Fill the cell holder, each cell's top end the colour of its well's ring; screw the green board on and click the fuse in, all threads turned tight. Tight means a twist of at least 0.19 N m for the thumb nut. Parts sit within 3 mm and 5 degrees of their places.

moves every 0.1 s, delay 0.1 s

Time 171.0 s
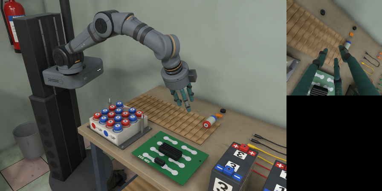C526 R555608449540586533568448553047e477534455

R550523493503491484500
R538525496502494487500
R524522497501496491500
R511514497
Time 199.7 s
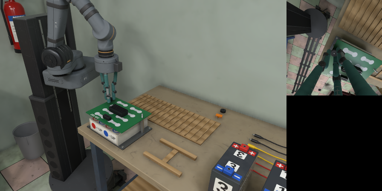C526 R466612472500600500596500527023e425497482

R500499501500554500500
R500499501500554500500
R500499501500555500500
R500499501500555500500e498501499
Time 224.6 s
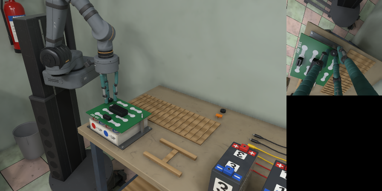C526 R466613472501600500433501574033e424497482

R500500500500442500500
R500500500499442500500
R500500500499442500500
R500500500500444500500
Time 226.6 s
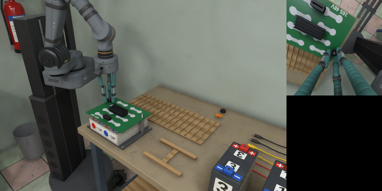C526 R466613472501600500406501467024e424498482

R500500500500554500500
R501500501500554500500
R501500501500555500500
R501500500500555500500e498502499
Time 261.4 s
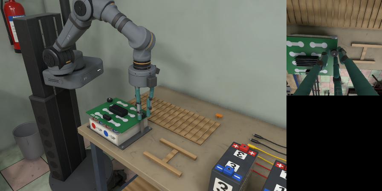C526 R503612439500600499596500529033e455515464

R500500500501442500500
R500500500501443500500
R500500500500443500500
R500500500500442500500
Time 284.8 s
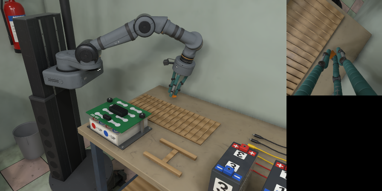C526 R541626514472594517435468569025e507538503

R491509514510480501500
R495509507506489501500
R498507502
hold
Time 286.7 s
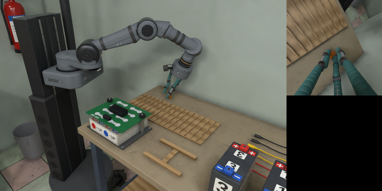C526 R538632520466592519421461547025e508541505

hold
hold
hold
R500500500500498500519
R500500500500497500500
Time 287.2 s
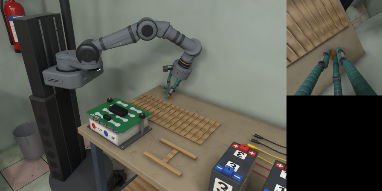C526 R538632520466592519420461547025e508542505

hold
R500499500500499500500
R500494500500499500500
R500488500500498499500
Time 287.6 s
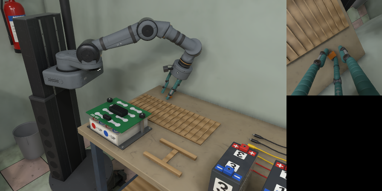C526 R538631520466592518419461544044e508541505

R499482499501492496500
R498479498503484493500e485483498
R498485497505475490500
R498495495505469488500
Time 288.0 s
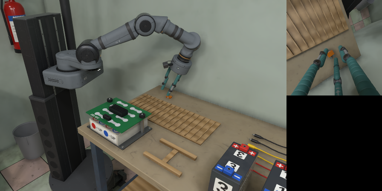C526 R537624519470594515410467528044e503534505

R498501495505465487500
R498501496504463487500
R499501495502463487500
R500501496501463488500
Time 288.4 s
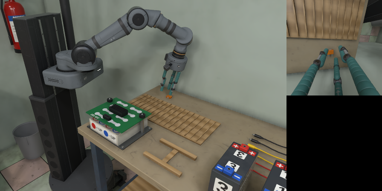C526 R537624517483598509404486475044e495527504

R501500496500463489500
R501501496499464490500
R501503497498470492500
R501505498498478494500
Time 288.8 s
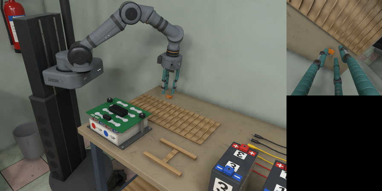C526 R537624515496600502430499428044e488523505

R501507499499488497500
R500507500499495499500
hold
R500501500
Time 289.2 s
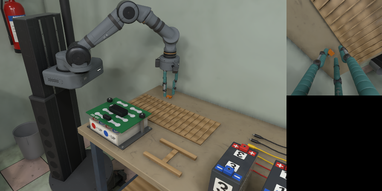C526 R537627515500600500443500418044e487523505

hold
hold
R501502501500501500500
R501505502500502500500
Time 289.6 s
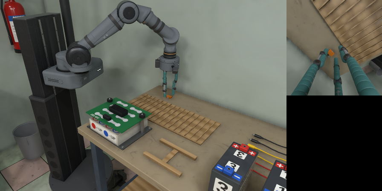C526 R537627515500600500443500418044e487524505

R501510502500502500500
R501513502500502500500
R500510501
R500506500
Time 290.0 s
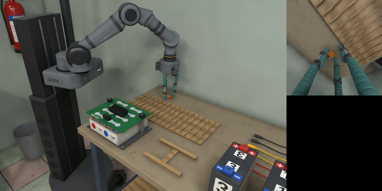C526 R538632516500600500441500420044e489526506

hold
R500501500
hold
hold
R500502500500500500478
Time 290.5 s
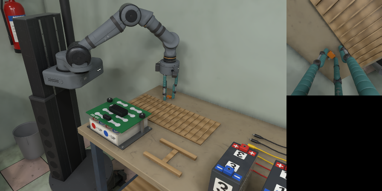C526 R538633516500600500440500420044e489527506

R500503499
hold
R500501500
hold
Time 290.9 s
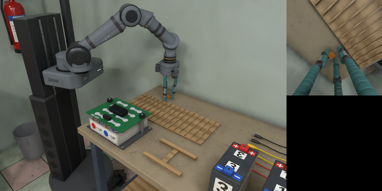C526 R538633516500600500440500420034e489527506

R500500500
R500497500
R499491499501501499500
R496476497502504498500
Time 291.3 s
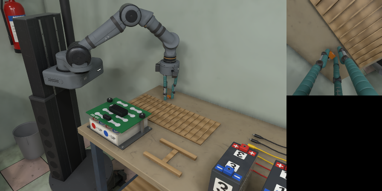C526 R538632516501600500440501420034e488526505

R492461493503509498500e475478487
R485449486507517496500
R479444479511524495500
R473449475514529494500
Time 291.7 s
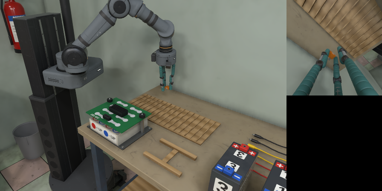C526 R532611510509599509423513437034e472513496

R471461474516532495500
R471478473518532497500
R473492473520532498500
R474499473521531499500
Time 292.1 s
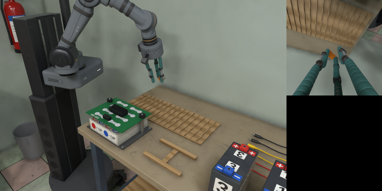C526 R519600498524593526405529485034e449505483

R473500473522530501500
R473500473523529502500
R474500472524529503500
R474500472525528505500
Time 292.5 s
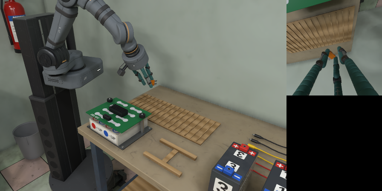C526 R508600486538582543410522537034e436505473

R475499473526526506500
R476498472527524506500
R476498471528523507500
R475499471529521509500
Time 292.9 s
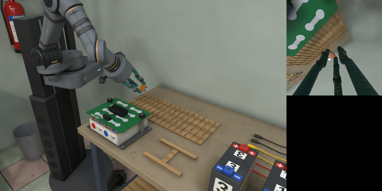C526 R497600474550565557431491572034e429509459

R475499471530519510500
R476498470531518511500
R476498470531516511500
R476499470531514512500
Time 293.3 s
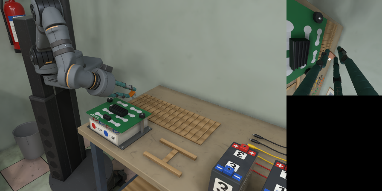C526 R485599460559545567456447573034e423520442

R476499469532513513500
R476499468533511513500
R477499468533509513500
R477500468533506513500
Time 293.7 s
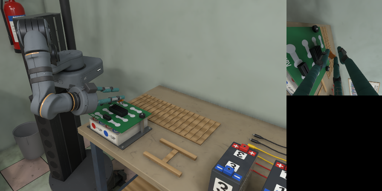C526 R475598446564522574482411543034e416535426

R478501470532504513500
R483504476526503511500
R488506483519501508500
R494507491511500505500
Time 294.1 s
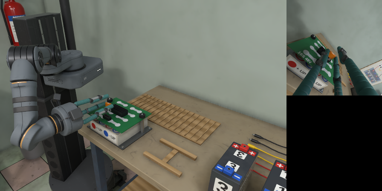C526 R466600435565503576499400505034e411553417

R498506497504500502500
R500503500501500500500
hold
hold
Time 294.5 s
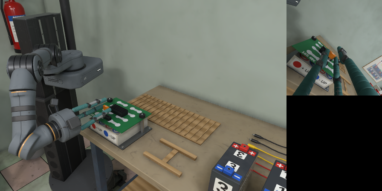C526 R466601434565501576501400501034e411557417

hold
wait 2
R500502499501499501500
R500504499
R500504499501499500500
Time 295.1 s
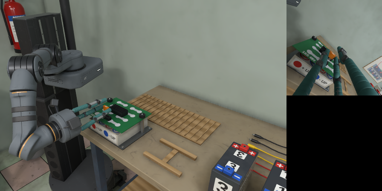C526 R466602434565501576501400500034e411558416

R500503500
R500503500
R500503500
R500503500
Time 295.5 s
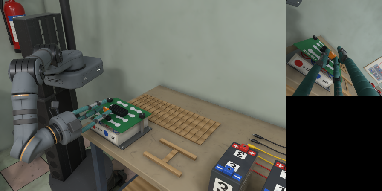C526 R466604434564500577501400499034e412560416

R500503500
R500503500
R500502500
R500502500
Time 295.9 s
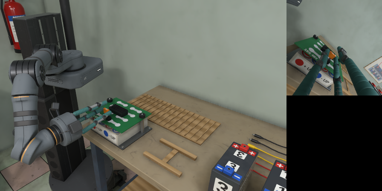C526 R466605434564500577501400499034e412561416

hold
hold
hold
R500504500
R500506500
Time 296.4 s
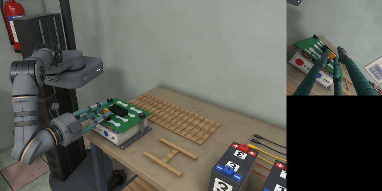C526 R466605434564500576501400499034e412561416

R500507500
R500508500
R500508501
R500509501
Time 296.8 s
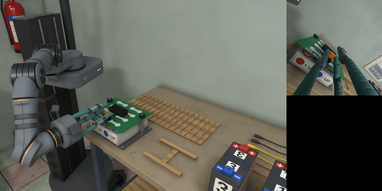C526 R466606434565498576500400498034e412563416

R500509501
R500507501
hold
hold
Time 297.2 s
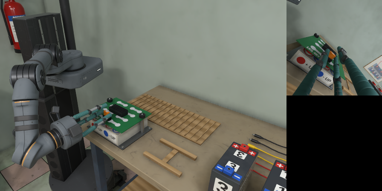C526 R466607434565498576500400498034e412564416

R500504501499499502500
R500503501
R500500501
R500499501
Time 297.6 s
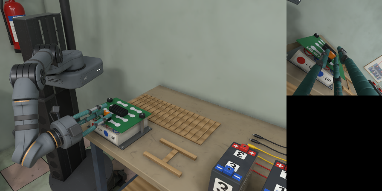C526 R466607434565500576500400499034e412563416

R500498501
hold
hold
R500498500501498500514
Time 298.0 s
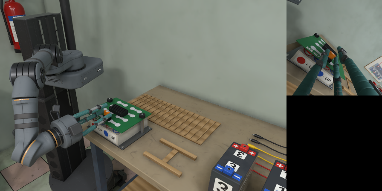C526 R466607434565501576502400500034e412562416

R500498500501497500500
R500499500500497500500
R500500500
R500495501
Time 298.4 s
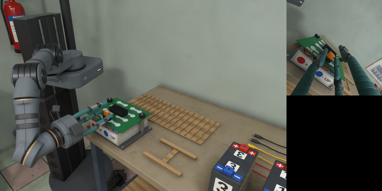C526 R466607434562501578502400499048e413563416

R499486500499500501500e496487504
R497468497495500504500
R494451493490500508500
R490447488482500514500
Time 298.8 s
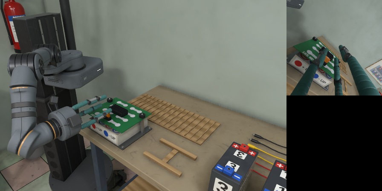C526 R465594432562511578508401507048e411548419

R487453485477500518500
R487469484477500518500
R489486486480499516500
R494496490487499511500
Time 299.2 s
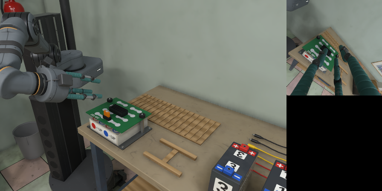C526 R459579426554551567533414539048e409523431

R497499494493500506500
hold
hold
hold
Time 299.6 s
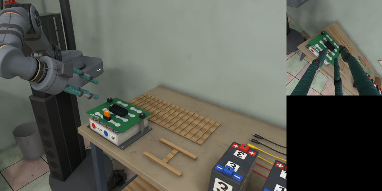C526 R458579424551558563538419544048e409521433

hold
hold
hold
hold
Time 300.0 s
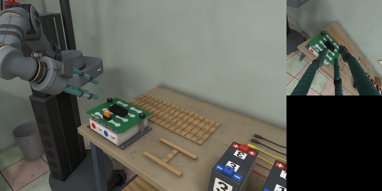C526 R458579424551558564538419544048e409521433

hold
hold
hold
hold
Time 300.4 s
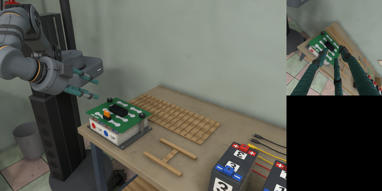C526 R458579424551558564538419544048e409521433

done
